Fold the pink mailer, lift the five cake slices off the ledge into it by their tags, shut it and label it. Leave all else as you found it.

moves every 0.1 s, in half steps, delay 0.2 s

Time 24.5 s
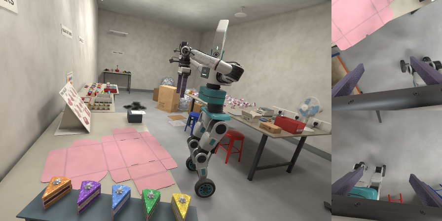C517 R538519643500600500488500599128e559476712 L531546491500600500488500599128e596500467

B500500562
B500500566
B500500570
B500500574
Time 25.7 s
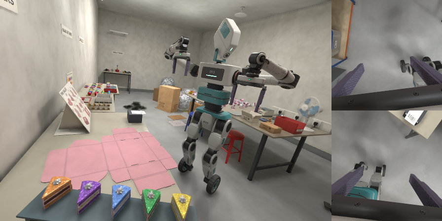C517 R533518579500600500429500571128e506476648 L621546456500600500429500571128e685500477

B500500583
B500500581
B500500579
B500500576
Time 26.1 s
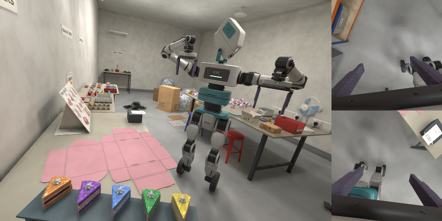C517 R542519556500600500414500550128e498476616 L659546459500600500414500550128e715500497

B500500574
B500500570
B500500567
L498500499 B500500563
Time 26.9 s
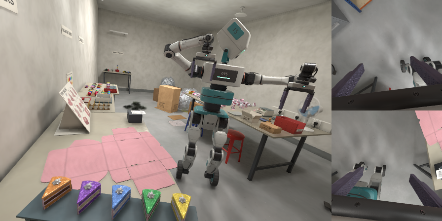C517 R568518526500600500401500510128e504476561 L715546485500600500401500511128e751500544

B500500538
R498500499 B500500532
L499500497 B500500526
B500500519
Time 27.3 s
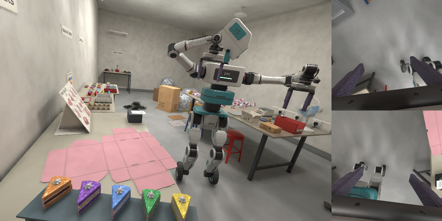C517 R578518519500600500400500498128e511476544 L729546498500600500400500498128e758500561

B500500513
R497500501 L498500499 B500500507
B502500500
B506500492
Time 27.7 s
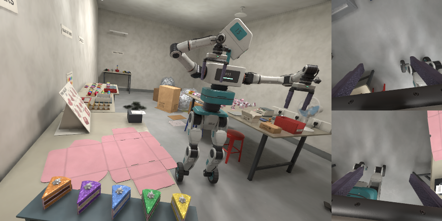C517 R583518516500600500400500492128e515476537 L734546503500600500400500492128e760500570

B513500483
B520500474
B527499466
L499500497 B533499459
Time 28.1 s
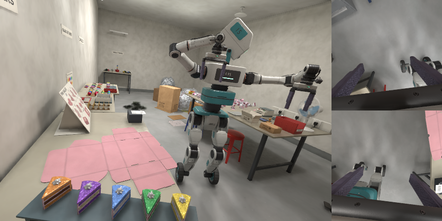C517 R580518514500600500400500496128e513476537 L731546496500600500400500496128e760500564

L497500497 B539498451
B545498444
R498502499 B549497438
B553497433
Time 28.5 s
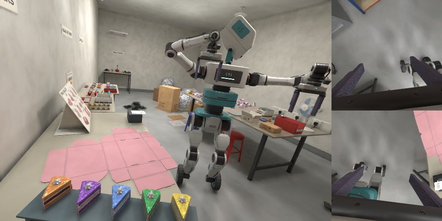C517 R569518506500600500400500509128e506476538 L715546467500600500400500509128e754500533

B557496428
L498500499 B560496425
R498500499 B561496422
B563495420
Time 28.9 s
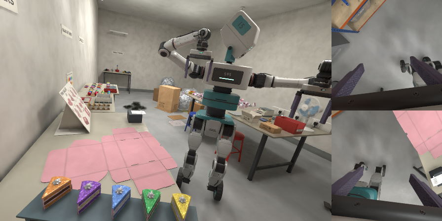C517 R549518496500600500405500530128e495476540 L684546427500600500405500530128e737500485

B564495419
B564495420
B562495421
B561495422
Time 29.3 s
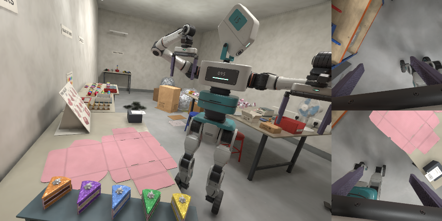C517 R524518490500600500415500553128e483476546 L638546390500600500415500553128e703500434

B559496425
B556497429
B552497434
B547497440
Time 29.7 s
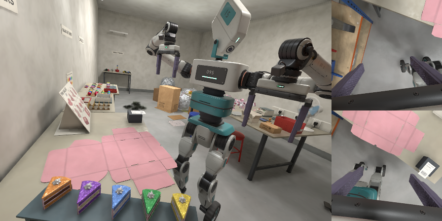C517 R499519491500600500430500571128e472476555 L586546366500600500430500571128e660500393

B542498446
L502498501 B537498453
B531499461
B525499469
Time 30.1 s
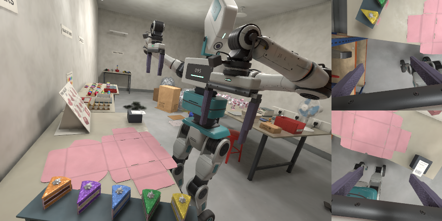C517 R481519495500600500444500583128e466476563 L544546357501600500444500583128e619500369

L504500501 B519500476
B512500485
R501500498 L504500500 B505500494
hold
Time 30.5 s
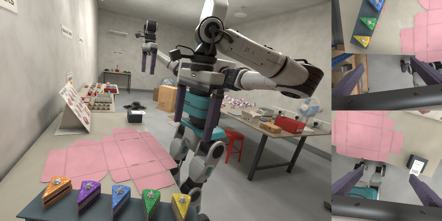C517 R472519498500600500451500587128e463476568 L523546355501600500451500587128e596500360

hold
hold
L498500499
hold
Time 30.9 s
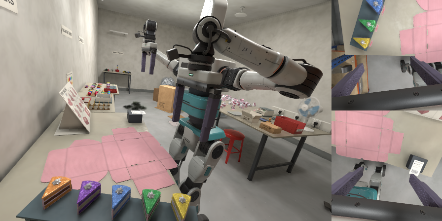C517 R472518498500600500451500587128e462476569 L523546355500600500452500587128e594500359

hold
R503554497500500500496 L499538536500500500496
R508608495498500499492 L496578571502500501492
R510626495 L495592584
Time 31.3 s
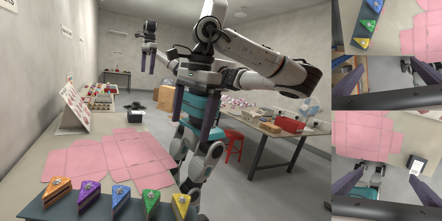C517 R471520498500600500452500587128e462476569 L522547356500600500451500587128e594500359

R508624495498500499488e488546508 L497588585502500501488
R509622493498500499500e489544506 L498588583504500501500
R511622494496500499496e490546505 L498588583504500501496
R510624495 L497590585
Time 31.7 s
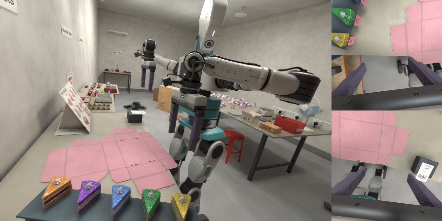C517 R473548497501600499452501587116e459486571 L522567374500600501452499587116e595505358

R508624495498502499496 L495588584503502503496
R509622493 L496588582
R511622494498500499496 L498588583504500501496e450528502
R508622495496500499500 L497588585
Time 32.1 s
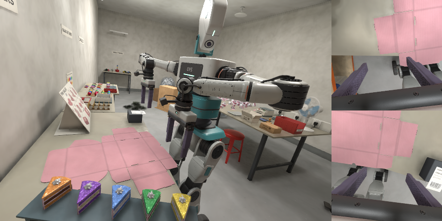C517 R476575496502600498452503588108e456498570 L521587392499600502452497588108e590510358

R508622497496500500496 L496588582501500503496
R508620495e494552476 L497588578503500503500
R507614494498500499500 L496584569
R504596495 L498574544
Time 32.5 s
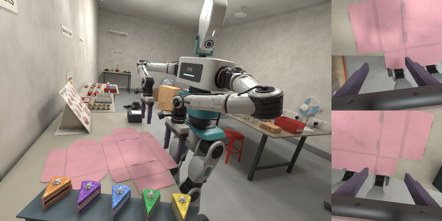C517 R478603495503600496452504588100e454511566 L520607411498600504452496588100e577519359

R503574499 L499564519
R500548500 L499546504
R500530500 L500530500
R498514499
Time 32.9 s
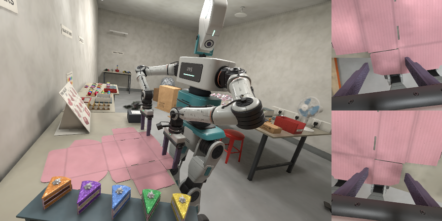C517 R479622494503600496452505588100e454522561 L520622419498600504452495587100e569529363

R500506500 L500502500
hold
R500506500498500499500
hold
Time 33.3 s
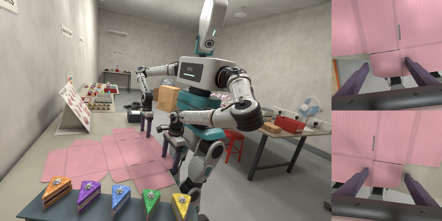C517 R479624494502600497452504588100e454524560 L520625419497600505452495588100e569531364

hold
R504502491 L492496510
R508496480 L486490518
R512472475e494488487 L489468517
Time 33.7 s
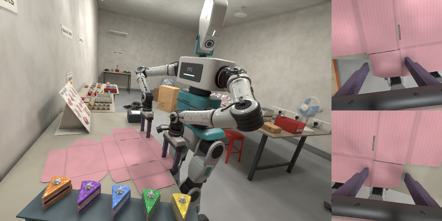C517 R479624494502600497452503588100e454524559 L520625419497600505452495587100e569531364

R510446480e492470493 L491444518
R516436470 L485436528
R519444467 L482446534e471478502
R506472491 L496476509
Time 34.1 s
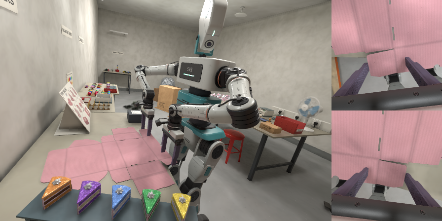C517 R480617490501600497453503588101e453521556 L518616422498600503451496587101e566529364

R490508520 L512512479
R484550530 L519552469
R490570520 L512574481
R501540498496500499500 L499542502502500501500
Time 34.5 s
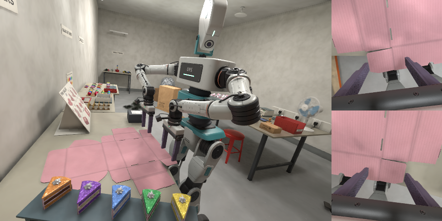C517 R480614491502600496452505588100e453519558 L518614422498600504452495587100e565527363

R510492480494500498500 L489492517506500502500
R515458472491500496500e496480500 L485458526509500506500
R518444464486500492473e496472509 L480444535513500510474
R529440449474500485500 L472440549525502514500
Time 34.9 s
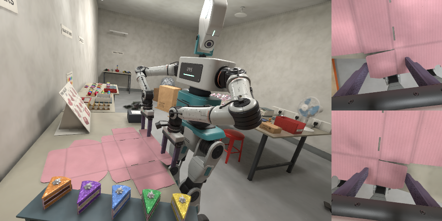C517 R480620491503600494452507588101e454523559 L518619422497600506452493587101e567530364

R536448437466498482460 L468448560534502518460
R536480435464500482460 L464478565535500520460
R536514435469500481463 L463514567531500519460e509526506
R529540447479500488500 L470540555522500511479e489532513
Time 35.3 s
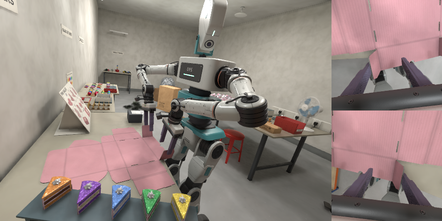C517 R486608480513596475454528584066e454519563 L512608432487596525454472584070e570527362

R520550459489500496500 L478550541511500504500e479534515
R514544475496500499500 L488542525
R506520490500500500503 L496520511499500502503
R499464502506500502500 L501466498494500498500
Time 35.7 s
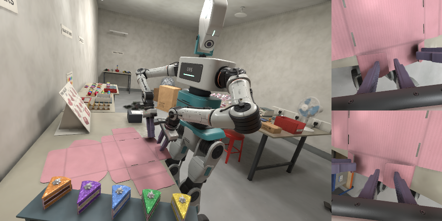C517 R492617469520591463456542580040e455527561 L506616443480591537457458580039e569534364

R491414512512500507509e486446492 L505416487488500493510
R478402513515500510500e483430489 L498404471484500492500
R460416510516500508517 L486418458482500491516
R424450502516500508500 L460452433485500490500
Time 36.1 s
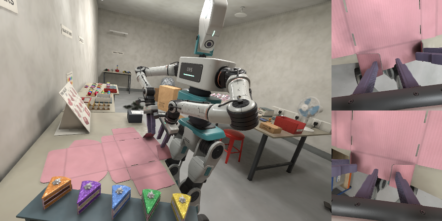C517 R491607470517593469455536582049e454523558 L506606442483593531456464582049e566531364

R390486496516500508512 L438486411485500490512
R379512491517500507500 L428512403487500490500e469482507
R379526491514500508512 L428526403486500492511e465492512
R381536492513500510500 L431536402485500494500e464500516
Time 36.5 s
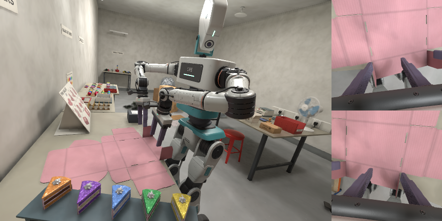C517 R472598470511597480453523586077e452513556 L496598426490597520453478586077e561523364

R384546495513500510511 L432544405485500494511e460504519
R384550494513500510500 L432548405485500494500
R393546495512500507500 L437546413485500494500
R432526497507500505500 L464530445
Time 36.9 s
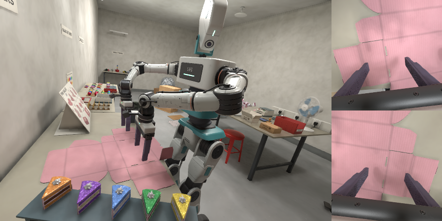C517 R446607469506599491452511587100e451515547 L481606405495599510452489587099e552522367

R477510499502500505500 L488510480
hold
hold
R475534492 L481534482
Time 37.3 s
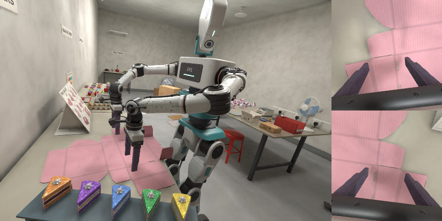C517 R435611468503600495452506588100e451518539 L474611396498600505452494588099e545524372

R455564484e509532456 L466564467
R466566487 L473566476
R490544494 L490546494
R506522491 L494522510
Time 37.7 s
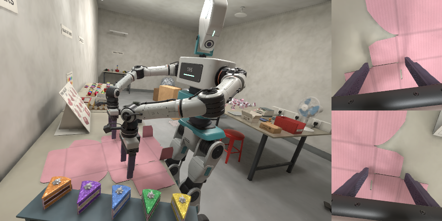C517 R429620466503600496452505588100e452522534 L470620391498600505452494588099e542528375

R511502483 L490502520
R511474478 L488474521
R509448482 L489446517
R518436471 L484434530e489464496
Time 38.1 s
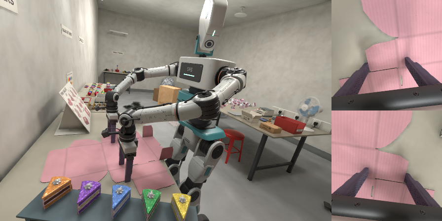C517 R429624464502600496452504588101e453525530 L468624393498600504452495588100e540531378

R520444465 L482444534
R506474490 L496476511
R490510520 L512510481
R484552530 L516550470
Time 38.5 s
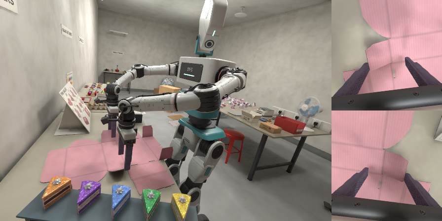C517 R431611460501600497452504588101e452520530 L466611397498600503452496588100e538525377

R490570520e506534500 L510570480
R501540498498500499500e504516489 L500542500502500501500
R510492480494500498500 L489492517503500503500
R515460472491500494500 L485458528509500506500
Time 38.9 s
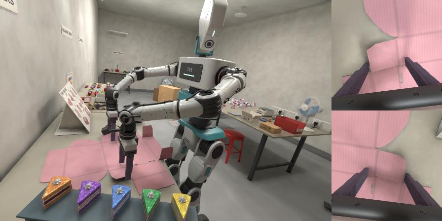C517 R429622465503600496452505588100e452524532 L469622392498600505452494588099e540529377

R520446465486500492473 L481446538516500508474
R529440449475500486500 L473442554525500514500
R537448437467500481460 L466448566534500518460
R538482435465500480460 L464480565536500518460
